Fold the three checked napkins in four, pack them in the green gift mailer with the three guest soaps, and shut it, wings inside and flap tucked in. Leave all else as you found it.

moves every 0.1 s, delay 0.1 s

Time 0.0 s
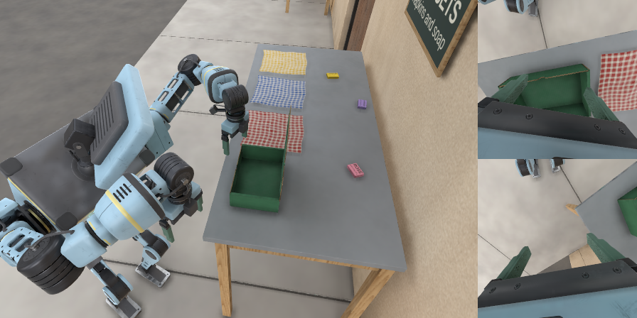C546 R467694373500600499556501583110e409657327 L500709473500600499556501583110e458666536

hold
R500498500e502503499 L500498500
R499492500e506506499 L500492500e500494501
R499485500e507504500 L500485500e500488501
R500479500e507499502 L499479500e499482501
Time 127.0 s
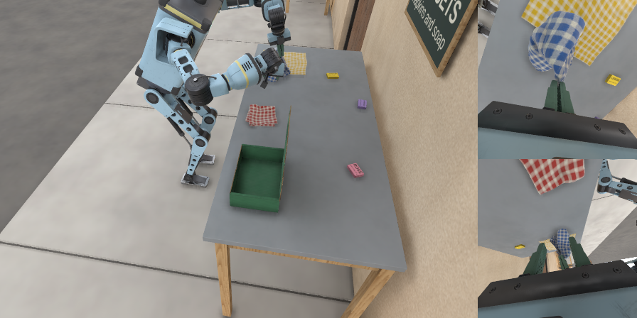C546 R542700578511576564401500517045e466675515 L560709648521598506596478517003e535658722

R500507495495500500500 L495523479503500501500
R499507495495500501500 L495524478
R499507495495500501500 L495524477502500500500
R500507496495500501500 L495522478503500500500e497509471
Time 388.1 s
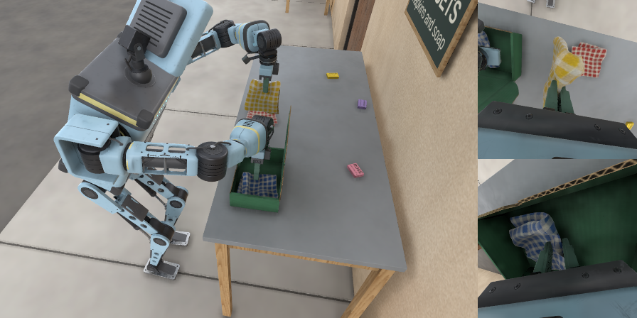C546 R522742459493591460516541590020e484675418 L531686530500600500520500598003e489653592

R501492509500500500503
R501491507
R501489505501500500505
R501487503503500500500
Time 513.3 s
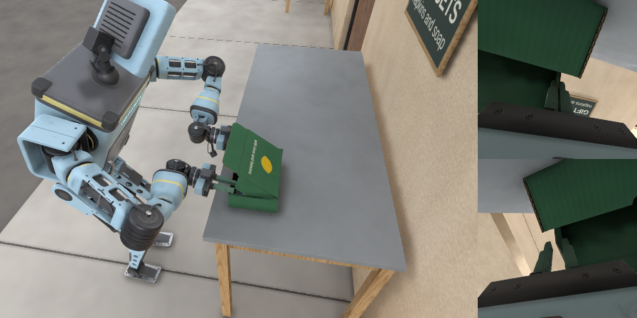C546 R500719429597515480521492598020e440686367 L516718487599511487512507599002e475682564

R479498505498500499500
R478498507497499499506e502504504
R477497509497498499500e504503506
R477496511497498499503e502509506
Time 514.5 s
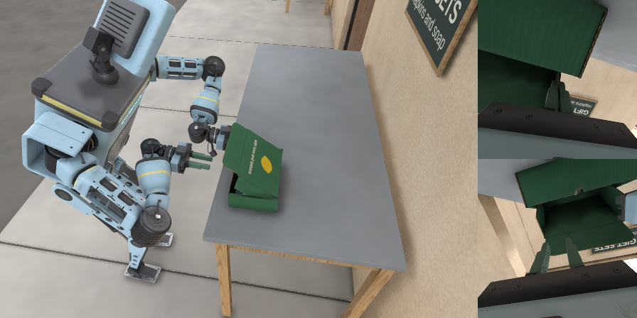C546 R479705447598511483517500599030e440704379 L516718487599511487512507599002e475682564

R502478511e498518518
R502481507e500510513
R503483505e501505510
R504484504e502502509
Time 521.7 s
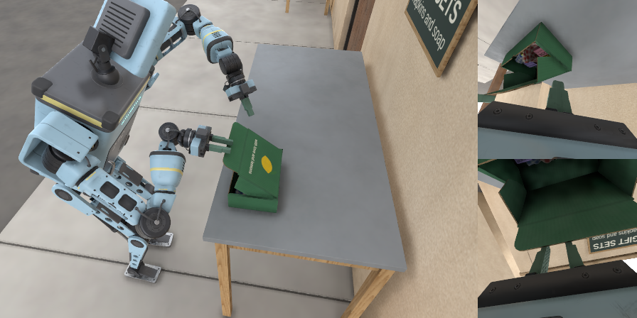C546 R498691451598511483517500599030e436718391 L517698504537574444586496551000e453641597

L507495479511514506500e525498466
L506497479511513506500e523496464
R500500500 L505499479510512505500e520496464
L505501478509511503500
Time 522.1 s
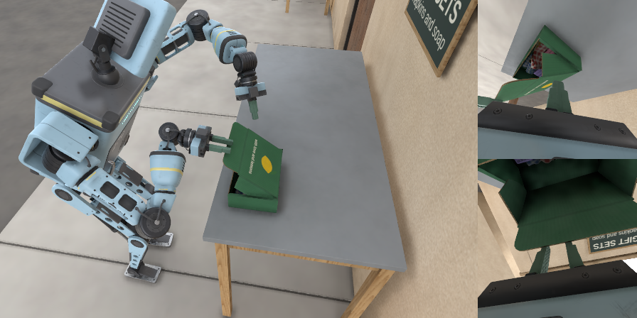C546 R498691451598511483517500599030e436718391 L520696495517586452595499531000e464641582

L504504476509510502500
L503506474508509501500
L502507473508509501500
L502508475508509501500
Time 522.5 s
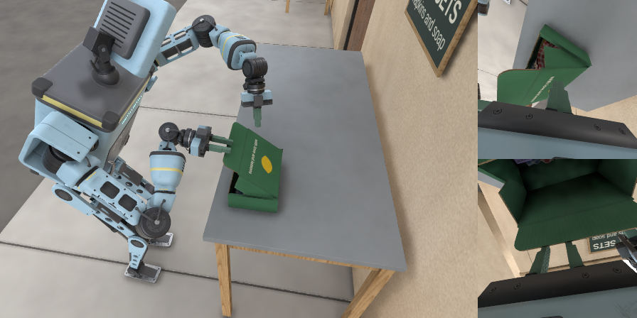C546 R498691451598511483517500599030e436718391 L522697484506592462599500515000e471641566

L501508481507508500500
L501507487506507500500e504498474
L500507493505505500500e502498482
L500507498503503500500
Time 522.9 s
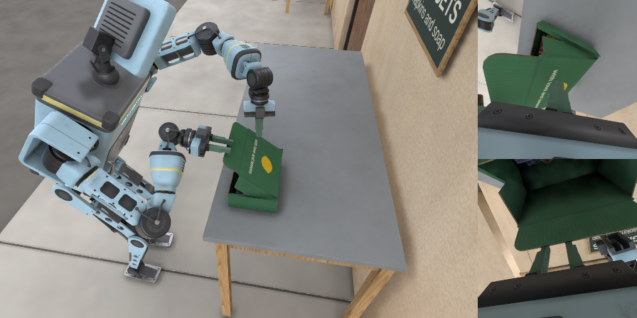C546 R498691451598511483517500599030e436718391 L522700475501596472600500502000e475641552

L500507501
L501506500
L500505500
L500505500
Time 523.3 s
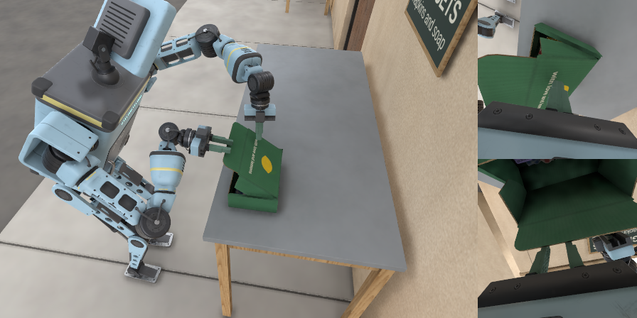C546 R498691451598511483517500599030e436718391 L522703475500597474600500500000e476642550

hold
L500502500
hold
hold
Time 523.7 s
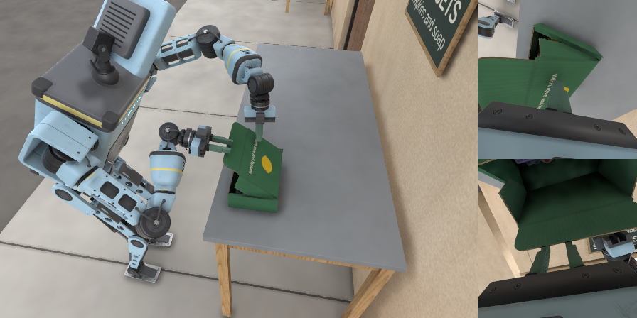C546 R498691451598511483517500599030e436718391 L522705475500597474600500500000e476643550

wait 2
R499501500 L500501500
R499503501
R498504501 L500502500
R498505501 L500502500
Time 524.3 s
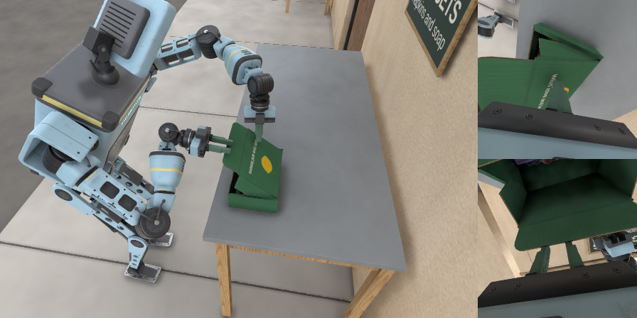C546 R497692451598511483517500599030e436718391 L522705474500597474600500500000e476643550

R498506500 L500503500
R498507500
R499507500 L500502500
R499508500e498501497 L501502500
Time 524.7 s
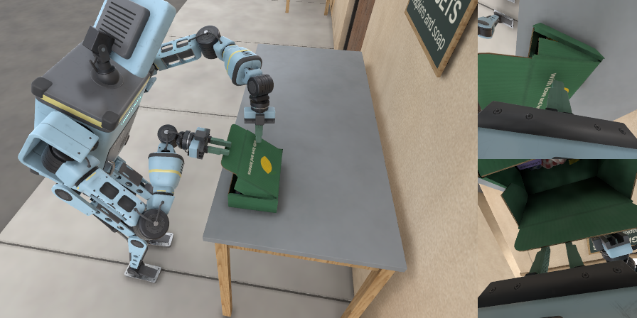C546 R496694451598510483517500599030e434720391 L522706475500597474600500500000e476644550

R498508500
R499508500 L500501500
R499508500
R500508500
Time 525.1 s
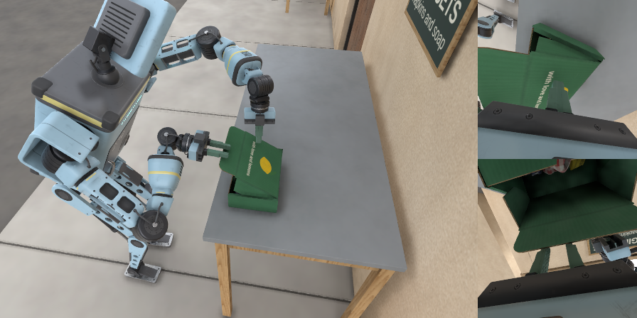C546 R495697451598511483517500599030e433721390 L522707474500597474600500500000e476644550

R500507500
R501506500
R501506500
R501506500
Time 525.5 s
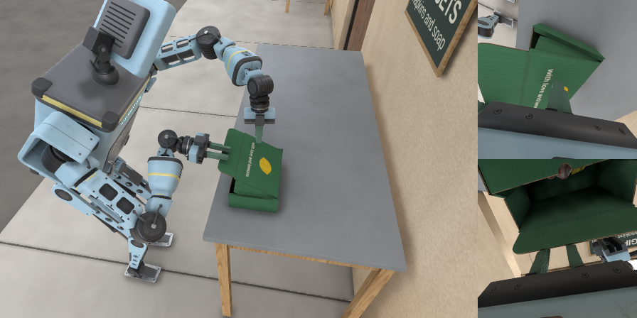C546 R495700451598511483517500599030e432722389 L522707475500597474600500500000e476644550

R501506500
R501506500
R501506500 L500501500
R502506499
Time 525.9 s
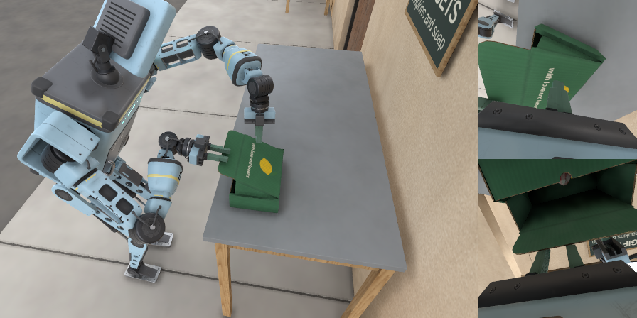C546 R495703451598511484517500599030e430723389 L522707475500597474600500500000e476644550

R502505499
R502505500e500499498
R501506500e500499498
R502505500
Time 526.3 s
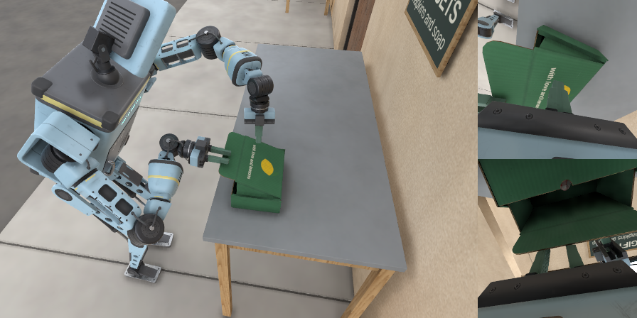C546 R496705451598511484517500599030e430723388 L522707475500597474600500500000e476644550

R502505499
R502504499
R502504500
R502503500
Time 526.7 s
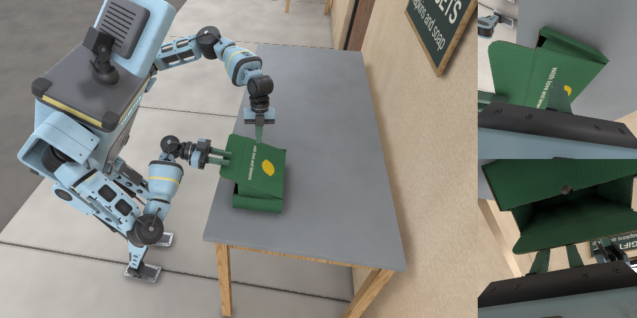C546 R496707451598511484517500599030e429724388 L522707475500597474600500500000e476644550

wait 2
R501501500
R501501501 L500500502 B500500499
R501501503500499500500 L500500504500499500500 B500500497
R502500506 L501500507 B500500494
